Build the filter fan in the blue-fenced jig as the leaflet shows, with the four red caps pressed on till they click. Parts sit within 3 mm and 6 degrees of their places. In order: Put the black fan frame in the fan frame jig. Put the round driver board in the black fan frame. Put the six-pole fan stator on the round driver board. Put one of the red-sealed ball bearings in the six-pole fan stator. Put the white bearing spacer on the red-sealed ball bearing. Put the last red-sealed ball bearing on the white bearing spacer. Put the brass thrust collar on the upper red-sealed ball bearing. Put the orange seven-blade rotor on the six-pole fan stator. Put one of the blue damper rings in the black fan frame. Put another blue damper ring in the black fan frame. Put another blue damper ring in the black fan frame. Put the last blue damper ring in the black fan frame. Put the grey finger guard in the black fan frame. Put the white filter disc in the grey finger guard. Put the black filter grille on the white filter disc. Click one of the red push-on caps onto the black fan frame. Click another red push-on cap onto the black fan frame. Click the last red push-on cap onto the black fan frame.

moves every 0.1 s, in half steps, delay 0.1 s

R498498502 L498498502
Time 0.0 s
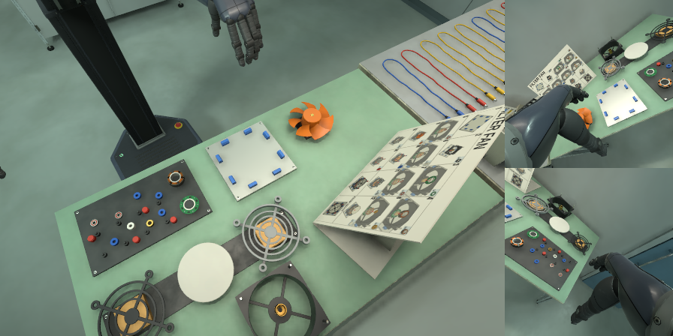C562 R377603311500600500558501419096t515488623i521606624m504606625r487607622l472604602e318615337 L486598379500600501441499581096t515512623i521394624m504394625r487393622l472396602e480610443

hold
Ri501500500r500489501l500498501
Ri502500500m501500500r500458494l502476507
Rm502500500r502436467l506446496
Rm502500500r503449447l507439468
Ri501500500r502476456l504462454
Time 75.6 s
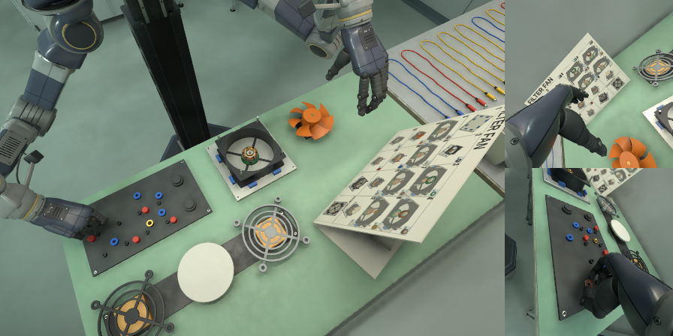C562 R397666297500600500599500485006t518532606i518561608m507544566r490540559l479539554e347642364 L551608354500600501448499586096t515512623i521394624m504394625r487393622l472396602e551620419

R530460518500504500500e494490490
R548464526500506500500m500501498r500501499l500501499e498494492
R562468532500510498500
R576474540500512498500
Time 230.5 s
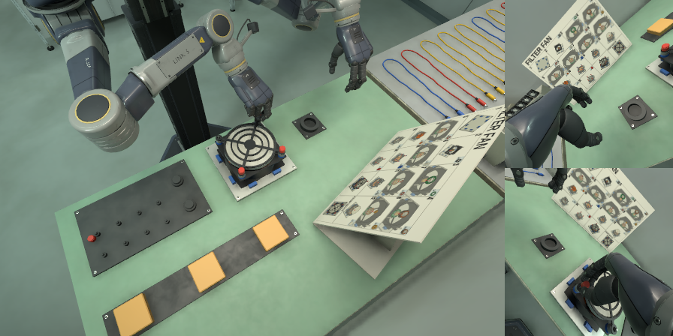C562 R502642368500600500578500437007t515535624i524557626m506557625r490543556l478542551e431597325 L561632390500600500448501586062t515492624i523415625m506415625r490460566l478461560e544635469

hold
hold
hold
hold
R496506502t503519493i498487494m500494497
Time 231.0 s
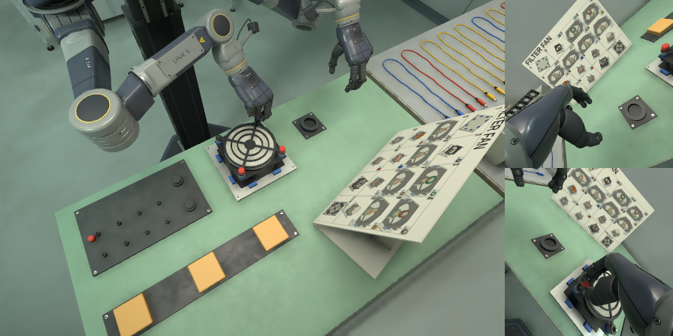C562 R503642368500600500578500437007t515535624i523557626m506557625r490543556l478542551e431597325 L561632390500600500448501586062t515492624i523415625m506415625r490460566l478461560e544635469

R494514504t503521492i497485494m500493497
R494516504t503522492
R496516502
R498514500m499492496
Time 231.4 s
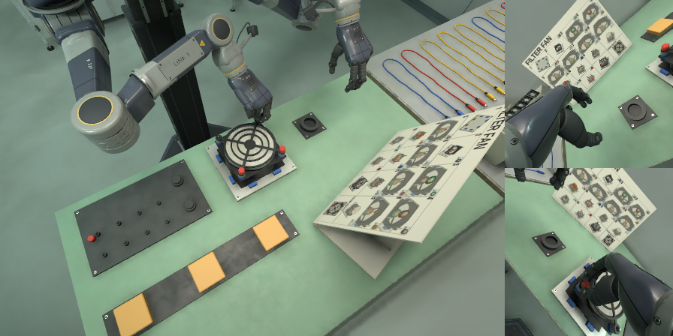C562 R502644368500600500578500437007t515536624i523557626m506557625r490543556l478542551e431598325 L561632390500600500448501586062t515492624i523415625m506415625r490460566l478461560e544635469

R498512500t504521492
R496516500
R496518500
R498518500
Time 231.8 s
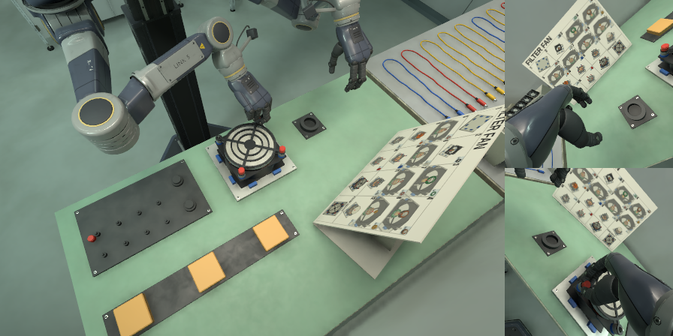C562 R502646368501600499578499437006t515536624i523557626m505556624r490543556l478542551e430600325 L561632391500600499448501586062t515492624i523415625m506415625r490460566l478461560e544635469

R498520500m500494498
R496510502t503522491i498488495m500493497
R496500502
R496494502e500488498
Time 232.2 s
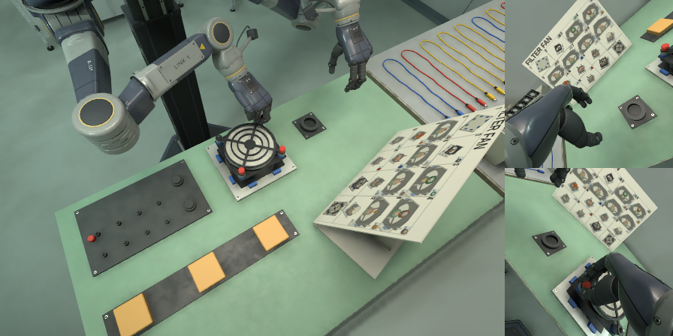C562 R502646368501600499578499437006t514535624i523556626m505556623r490543556l478542551e430600325 L561632391500600500448501586062t515492624i523415625m506415625r490460566l478461560e544635469

R496490500e500490500
R496488500e500494500
Rt503520493m500491496
R498494502
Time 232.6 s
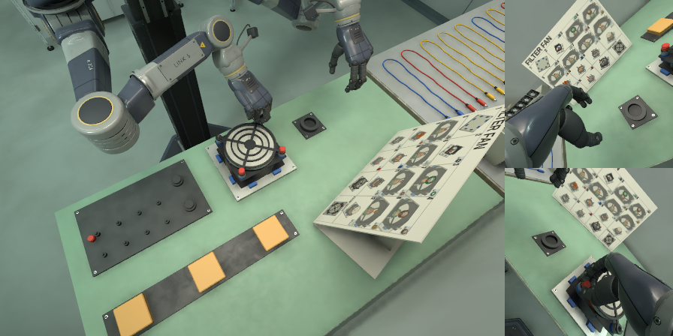C562 R502645368500600500578500437006t515536624i524557626m505557624r490543556l478542551e430598325 L561632390500600500448501586062t515492624i523415625m506415625r490460566l478461560e544635469

hold
hold
R498500502t502515494i498490496m500492496
R498502502t501505499i499497499m500497499
R496502502t500499500i500501500m500501500
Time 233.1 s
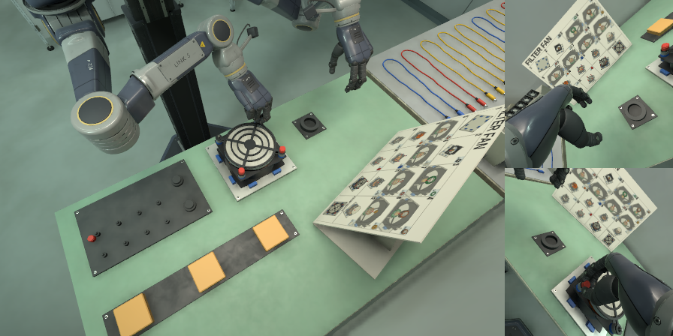C562 R502645368500600500578500437006t515536624i524557626m506556625r490543556l478542551e430598325 L561632390500600500448501586062t515492624i523415625m506415625r490460566l478461560e544635469

Rt500498500i500502500m500503500
Rt500498500i500503500m500504500
Rt500497500i500504500m500504500
Rt500495499i500507499m500507500r500498503l501498502
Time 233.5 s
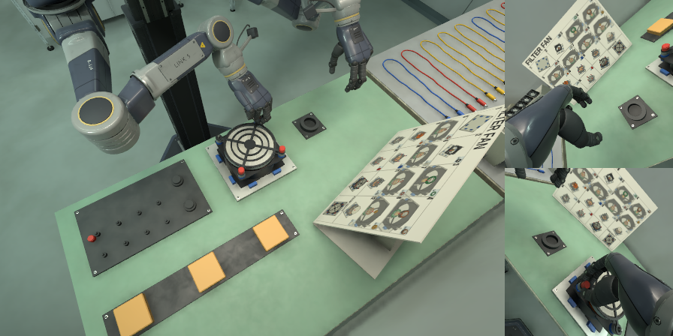C562 R502646368500600500578500437012t514533625i524560626m506559625r490543556l478542551e430599325 L561632391500600500448501586062t515492624i523415625m506415625r490460566l478461560e544635469

Rt500496500i500505500m500505501r500498506l500499503
Ri500503500r500499504l501498506
R498496500m501501500r500500503
R498484500r500500502l500500503
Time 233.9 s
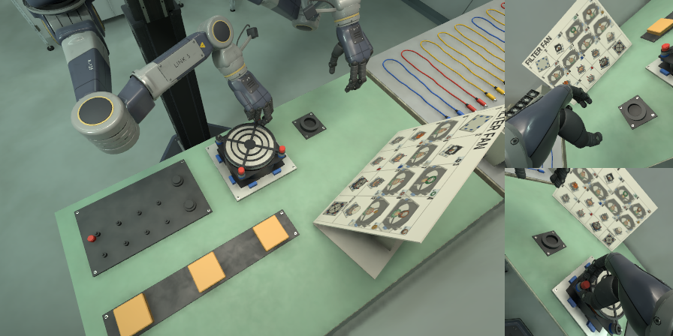C562 R502646368500600500578500437022t514528624i524566626m506565625r490541561l478540555e430599325 L561632390500600500448501586062t515492624i523415625m506415625r490460566l478461560e544635469

R496472500t501500500l500500502
R490474496i500499500r500500502l500500502
R480480488r500500502
R460486470r500500502
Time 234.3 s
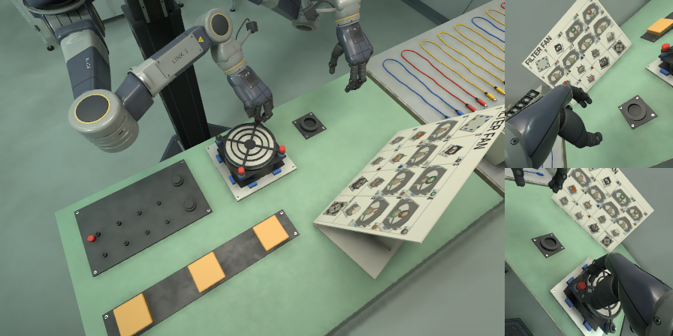C562 R501641368500600500578500437023t515528625i524566626m507565625r490541563l478539558e430597324 L561632391500600500448501586062t515492624i523415625m506415625r490460566l478461560e544635469

R438492456500502500500r500500502e428496472
R424496444e406498472
R418496438r500499501e388504476
R414496436500502500500e376508484
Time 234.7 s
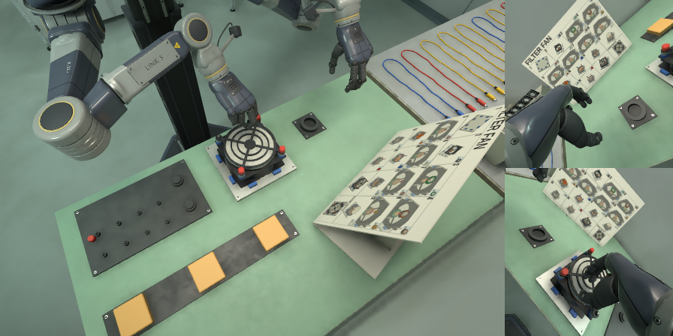C562 R490639358500600499577500436022t515528625i524565626m507565625r490541565l478539559e415596319 L561632390500600500448501586062t515492624i523415625m506415625r490460566l478461560e544635469

R414498436e370510496
R414498438e366512510
R416498436500502500500e364512524
R416498436e366514538
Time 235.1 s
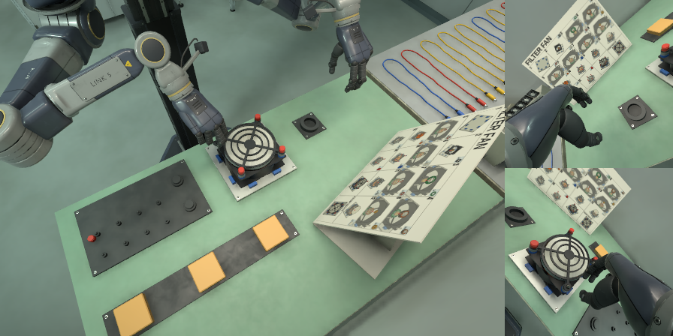C562 R471639344500600499577500436022t515528625i524565626m507565625r490540566l479539559e385599317 L561632390500600500448501586062t515492624i523415625m506415625r490460566l478461560e544635469

R414498436500502502500e370516550
R414500436500504502500e382518562
R416500436e396518570
R416500436500502500500e406516576
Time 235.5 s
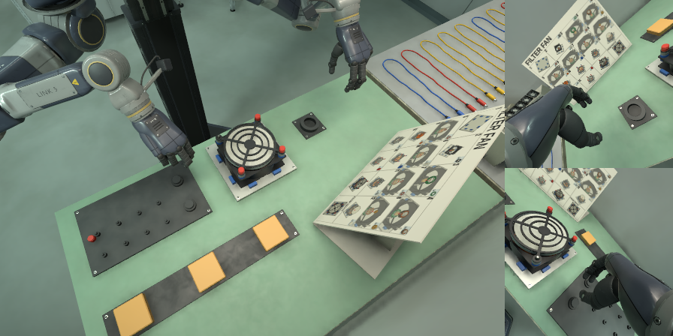C562 R455639331500600500576500435022t515528625i524565626m507565625r490540566l479539559e357602328 L561632390500600500448501586062t515492624i523415625m506415625r490460566l478461560e544635469

R416502436500502500500e422516576
R414502434e436516574
R416504436500502500500e450516568
R416508438e460514562
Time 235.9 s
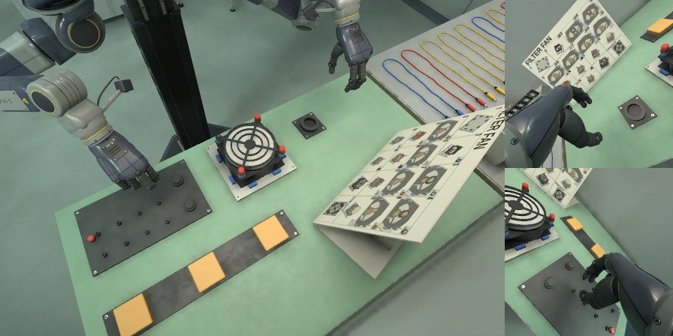C562 R434639315500600500575500433022t515528625i524565626m507565625r490540566l479539559e338606346 L561632390500600500448501586062t515492624i523415625m506415625r490460566l478461560e544635469

R416510438498502500500
R418514438
R418518438500502502500
R424524444500502502500e492512524
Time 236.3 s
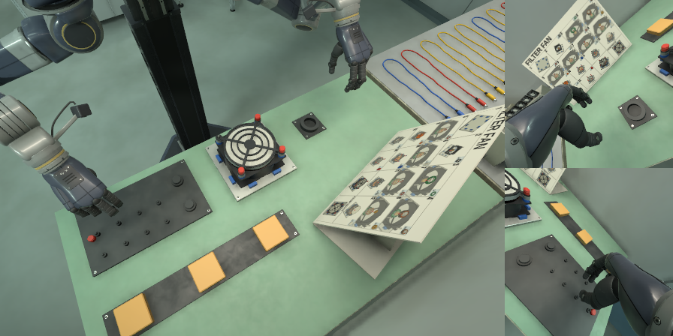C562 R415641300501600500574499432022t515528625i524565626m507565625r490540566l479539559e332610358 L561632390500600500448501586062t515492624i523415625m506415625r490460566l478461560e544635469

R434530450e494512518
R446536460498502500500e500518512
R460538472
R476536484
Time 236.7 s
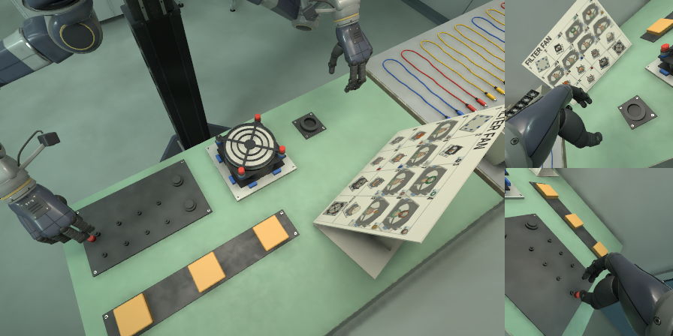C562 R401648289500600500573500431022t515528625i524565626m507565625r490540566l479539559e330614362 L561632390500600500448501586062t515492624i523415625m506415625r490460566l478461560e544635469

R490530494
R496516500
hold
hold
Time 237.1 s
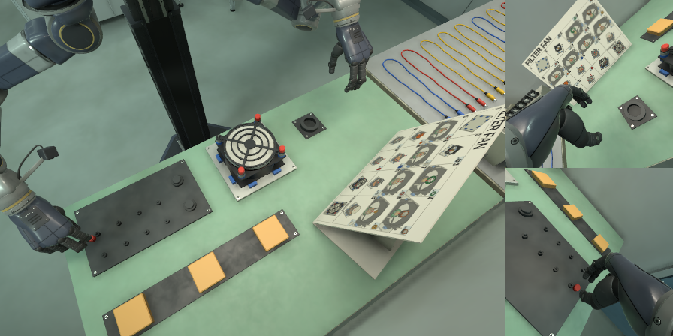C562 R397655286500600500573500431022t515528625i524565626m507565625r490540566l479539559e331618364 L561632390500600500448501586062t515492624i523415625m506415625r490460566l478461560e544635469

R500498502
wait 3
R502498504
hold
hold
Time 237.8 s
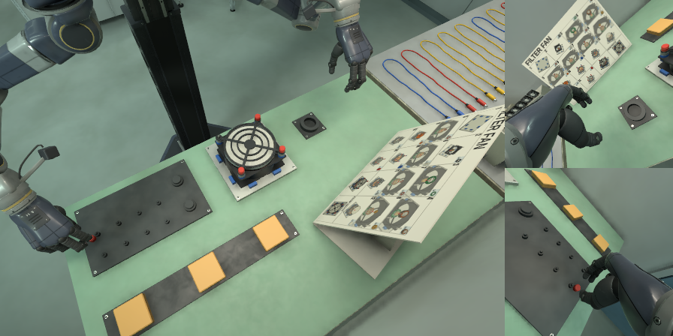C562 R397655286500600500572500431022t515528625i524565626m507565625r490540566l479539559e331618364 L561632390500600500448501586062t515492624i523415625m506415625r490460566l478461560e544635469

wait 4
R500518500502502500500
R500538500
R500542502e504516506
R500536502
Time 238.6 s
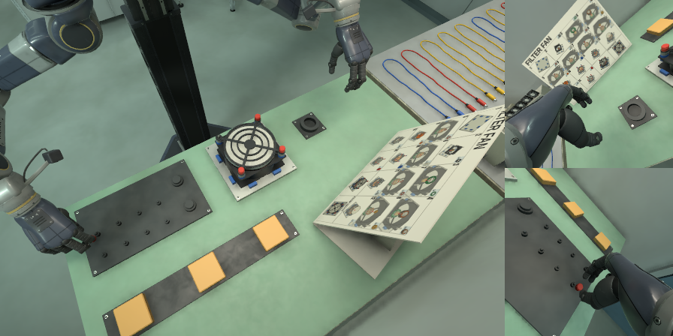C562 R397658286500600501572500430022t515528625i524565626m507565625r490540566l479539559e332620364 L561632390500600500448501586062t515492624i523415625m506415625r490460566l478461560e544635469

R500520502
R498508502t500505500i500494500m500497501
R498504502i500493500m500496501
Rt500505500i500493499m500495500
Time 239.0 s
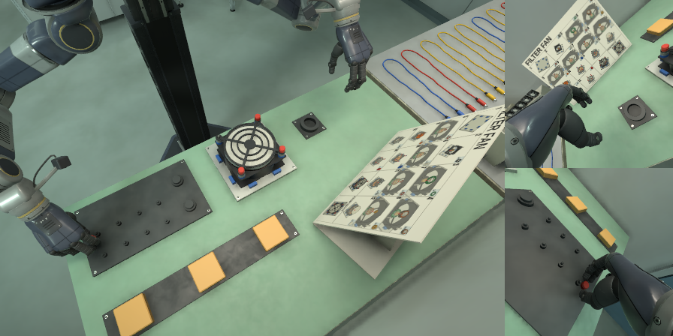C562 R398664286500600501572500430021t515529625i524564626m507565625r490540566l479539559e332622365 L561632390500600500448501586062t515492624i523415625m506415625r490460566l478461560e544635469

Rt500505500i500493500m500494500
Rt500505500i500493500m500494500
Rt500500499i500499500m500494500
Rt500504499i499496498m500498499
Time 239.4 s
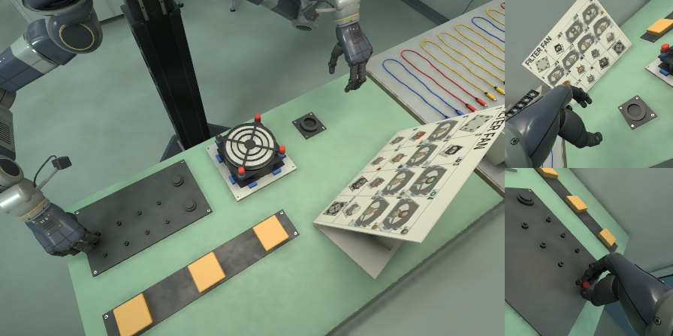C562 R398665286500600500572500430010t515533625i524557627m507559626r490540566l479539559e332622365 L561632390500600500448501586062t515492624i523415625m506415625r490460566l478461560e544635469

Rt501509497i498494498m499498498r500500499
Rt501515496i498492497m499497497r500500497l500500497
Rt501513497i499493498l501500497
Rr500500497
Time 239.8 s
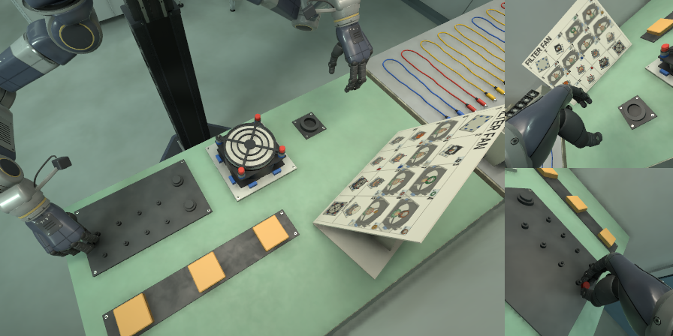C562 R398665286500600501572500430008t514534624i524556626m506557625r490540565l478539559e332622365 L561632390500600500448501586062t515492624i523415625m506415625r490460566l478461560e544635469

Rt503511497i498492498m500496499r500500497l501501498
Ri498492497l501500498
Rm500495498r500500497l500500498
R500494502i498491497r500500497l500500498
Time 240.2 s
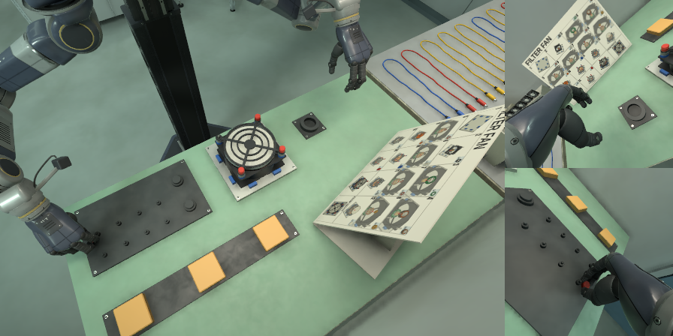C562 R398665286500600501572500430007t514535625i524556627m506558625r490540561l479540555e332622365 L561632390500600500448501586062t515492624i523415625m506415625r490460566l478461560e544635469

R500484502t503512496l500500498
R500466504r500501498l500501498
R502450504r500501498l500501498
R510446510t502513496i497491496
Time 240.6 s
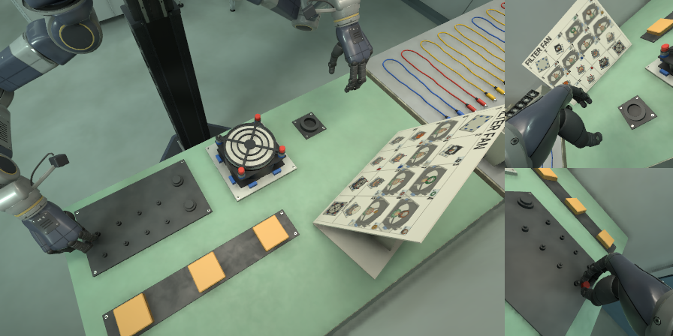C562 R398661286500600500572500430007t514535625i525556627m506557625r490540558l479540553e332620365 L561632390500600500448501586062t515492624i523415625m506415625r490460566l478461560e544635469

R516446516r499501499l500501499e494468488
R526450522t503513496
R534454530m500495498r500502499
R544460538t503514496i498490497
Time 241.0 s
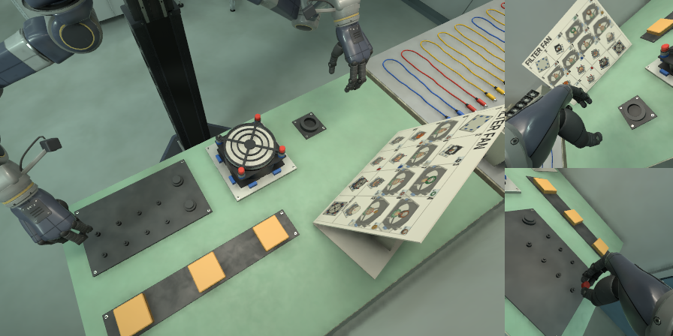C562 R401649289500600500572500430007t514535624i524556626m506557625r490541557l478541551e331614363 L561632390500600500448501586062t515492624i523415625m506415625r490460566l478461560e544635469

R552464546
R560470554e504476478
R568476560e510476470
R574482564e516482462
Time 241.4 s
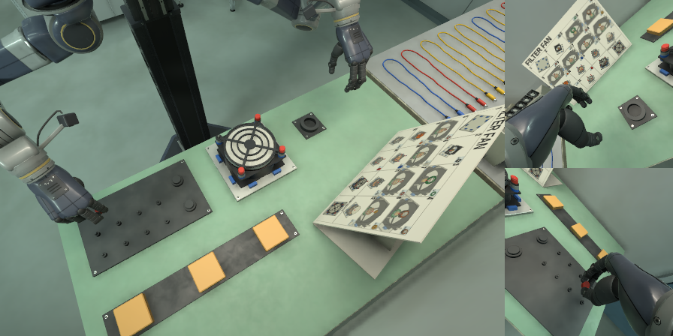C562 R413641299500600500572500430007t514535625i525556626m506557625r490543556l478542551e331610359 L561632390500600500448501586062t515492624i523415625m506415625r490460566l478461560e544635469

R578486566e526478450
R578492568
R578494568
R578496568
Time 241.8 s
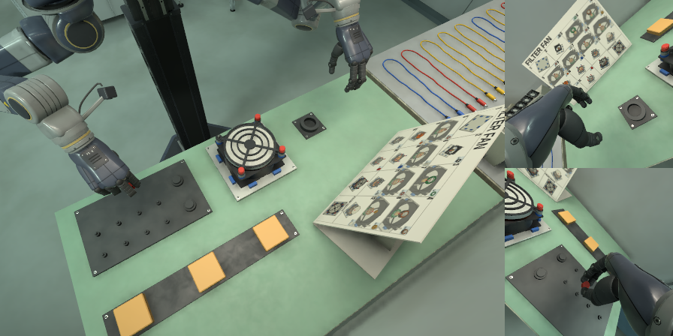C562 R430639313500600500572500430007t514535625i525556626m506557625r490543556l478542551e336605348 L561632390500600500448501586062t515492624i523415625m506415625r490460566l478461560e544635469

R578498568e572478422
R578500568e588476420
R578500568e602480422
R578500568e618482430
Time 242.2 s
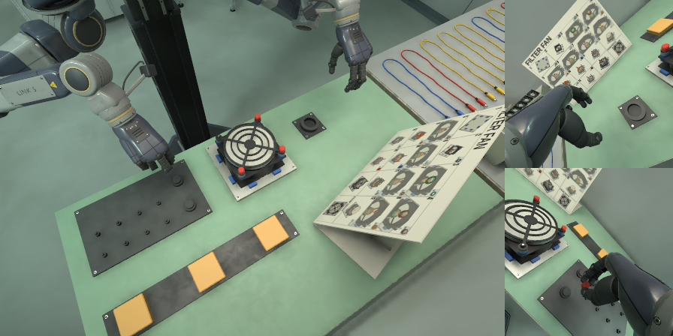C562 R448638328500600500572500430007t514535625i525556626m506557625r490543556l478542551e352601331 L561632390500600500448501586062t515492624i523415625m506415625r490460566l478461560e544635469

R576502566e628486442
R574502564t504514495i497489496e632486456
R570502562e630488472
R558504552e604492484
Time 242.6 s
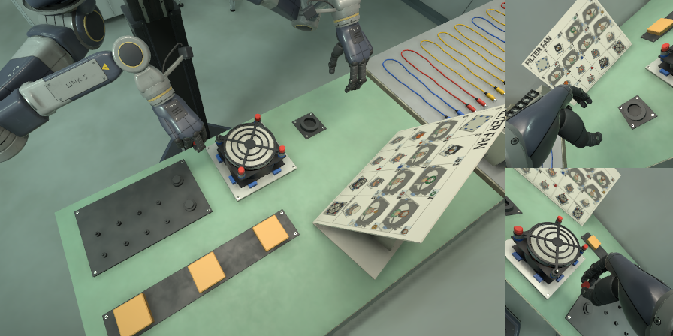C562 R465639343500600500572500430007t514535625i525556626m506557625r490543556l478542551e380597318 L561632390500600500448501586062t515492624i523415625m506415625r490460566l478461560e544635469

R542506538
R522510522
R506514510
R500510504
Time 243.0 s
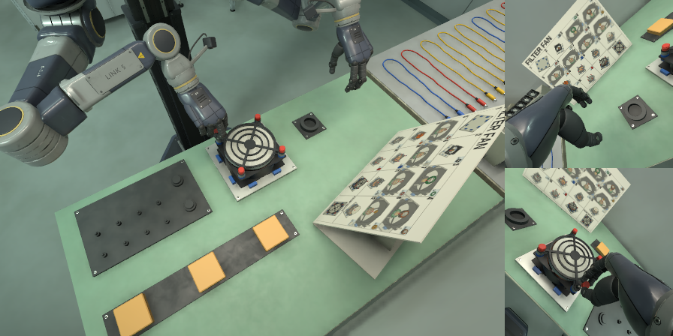C562 R475640351500600500572500430007t515535624i525556626m506557625r490543556l478542551e398597316 L561632391500600500448501586062t515492624i523415625m506415625r490460566l478461560e544635469

hold
hold
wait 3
R496498500
hold
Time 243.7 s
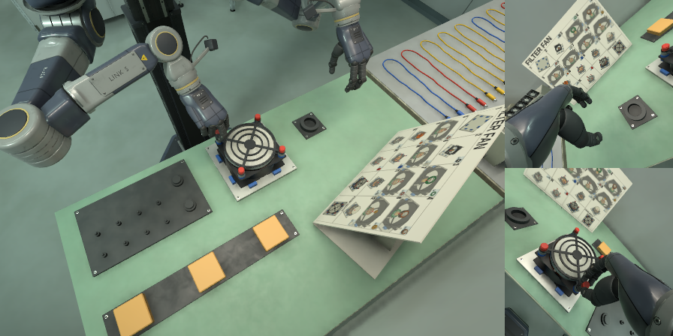C562 R475642352500600500572500430007t515535624i525556626m506557625r490543556l478542551e399597316 L561632390500600500448501586062t515492624i523415625m506415625r490460566l478461560e544635469

R496500500
hold
hold
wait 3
R500506504t504520493i496485494m500493497
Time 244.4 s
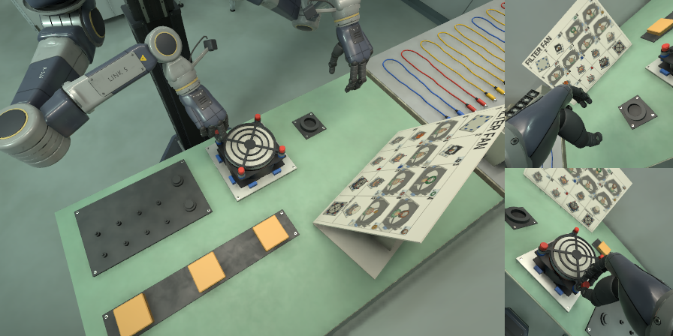C562 R475642351500600500572500430007t515535624i525556626m506557625r490543556l478542551e398597316 L561632390500600500448501586062t515492624i523415625m506415625r490460566l478461560e544635469

R500512506t504522492i496484493m500492496
R500514504
R498516502
R498514500
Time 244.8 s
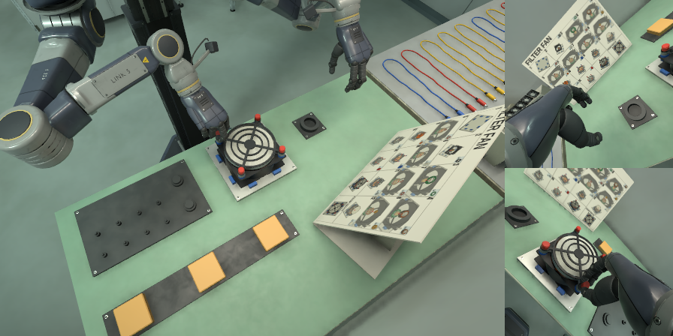C562 R476644352500600500572500430006t515535624i525555626m506557625r490543556l478542551e399599317 L561632390500600500448501586062t515492624i523415625m506415625r490460566l478461560e544635469

R498510502m499491496
R498514502
R498518500
R496520500
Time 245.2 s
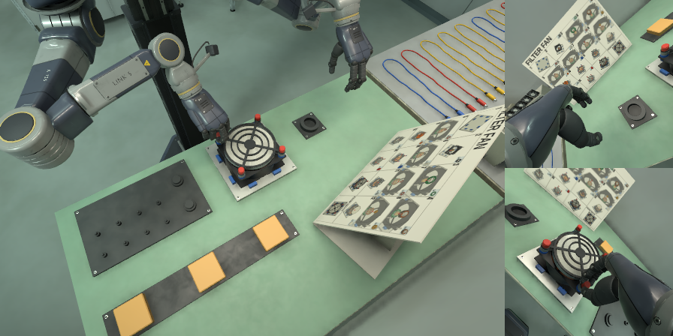C562 R476646352501600500572499430005t514535624i525553625m506557625r490543556l478542551e399600317 L561632391500600499448501586062t515492624i523415625m506415625r490460566l478461560e544635469

Rt503523491i496491496m500491495
R496514502
R496504502e504492500
R496496500
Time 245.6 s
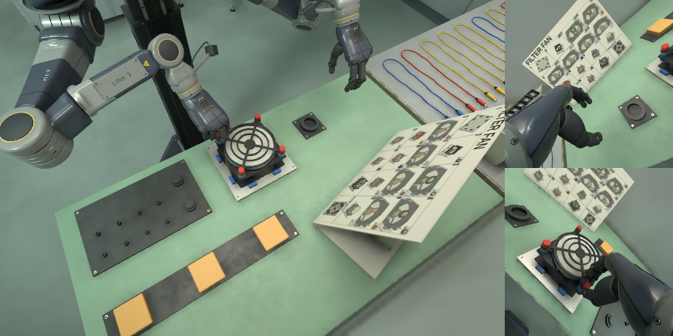C562 R476646352501600500572499430005t513535624i524553625m506557625r490543556l478542551e399601317 L561632391500600500448501586062t515492624i523415625m506415625r490460566l478461560e544635469

R496492500
R496490500
Rt504521492i497488495m499489495
hold
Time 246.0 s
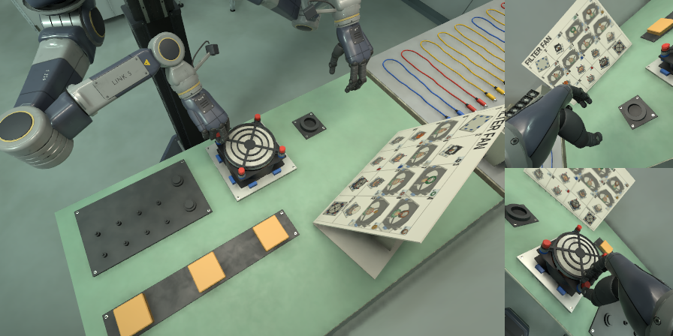C562 R476645352500600500572500430006t513536624i524554625m506558625r490543556l478542551e399599317 L561632390500600500448500586062t515492624i523415625m506415625r490460566l478461560e544635469

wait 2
R498500502t502510497i498494498m500494498
R498502502t500499500i499500500m501500500
R498502502t500498500i500502500m500502500
R498500500t500498500i500503500m500503500
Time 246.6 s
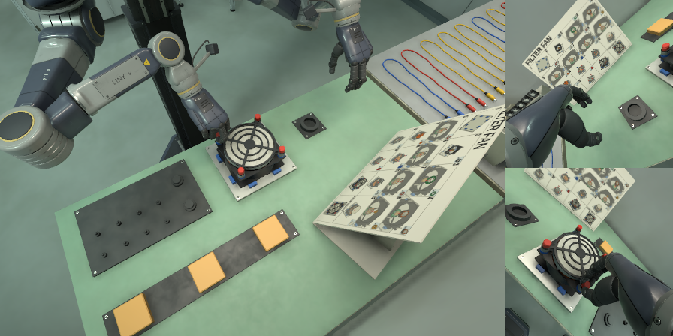C562 R476645352500600500572500430006t513535624i525555626m505558625r490543556l478542551e399599317 L561632390500600500448501586062t515492624i523415625m506415625r490460566l478461560e544635469

Rt500498500i500503500m500504500
Rt501494500i501509500m500507500r500499502l500499501
Rt502495500i500508500m501504500r500497503l500499504
Rt502497500r500498506l500499503
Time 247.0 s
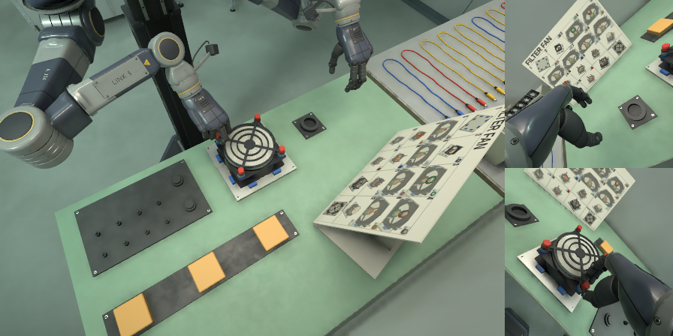C562 R476645352500600500572500430015t513531624i525560626m505563625r490542556l478541551e399599317 L561632390500600500448501586062t515492624i523415625m506415625r490460566l478461560e544635469

R496496502i499502500m501500500r500499504l501499505
R496484502r500500503l500500503
R498466500r500500502l500500503
R496450500r500500502l500500502
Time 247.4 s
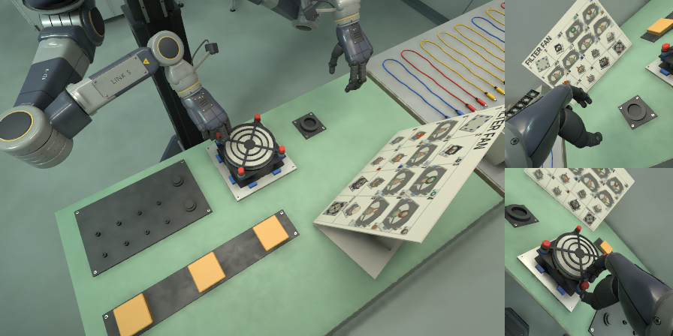C562 R475645352500600500572500430022t515528624i524566626m506565625r490540562l479540556e399599317 L561632390500600500448501586062t515492624i523415625m506415625r490460566l478461560e544635469

R492440498r500500502e496466498
R488438494r500500502
R484442490r500500502l500499501
R478448484
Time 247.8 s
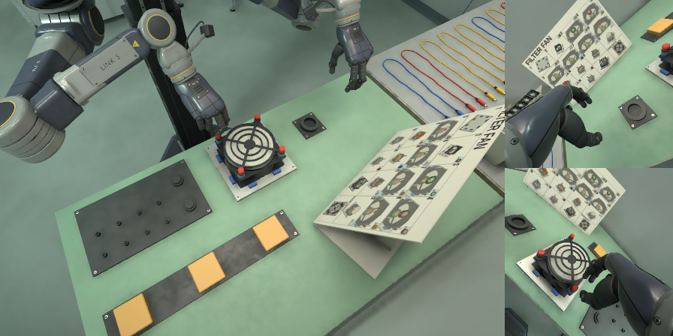C562 R475633351500600500572500430022t515528624i524566626m506565625r490540564l478540558e398592316 L561632390500600500448501586062t515492624i523415625m506415625r490460566l478461560e544635469

R474454480
R468460476l501500501
R464464474
R458470470e440498508
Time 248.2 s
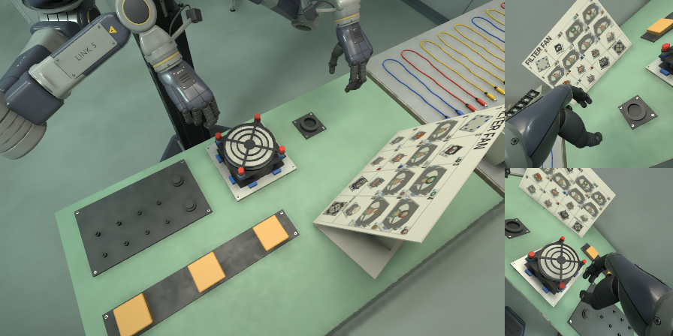C562 R469621347500600500572500430022t515528624i524566626m506565625r490540566l478539559e391589317 L561632390500600500448501586062t515492624i523415625m506415625r490460566l478461560e544635469

R454476466
R450482462
R446488458
R438494454
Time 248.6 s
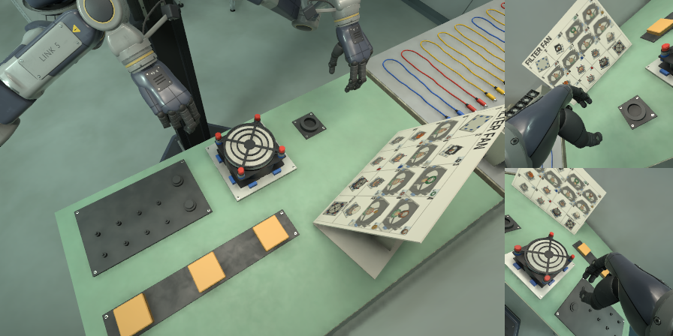C562 R460616339500600500572500430022t515528624i524566626m506565625r491540566l479539560e377591319 L561632390500600500448501586062t515492624i523415625m506415625r490460566l478461560e544635469

R432498448e414536538
R426500444
R422502440
R428504446
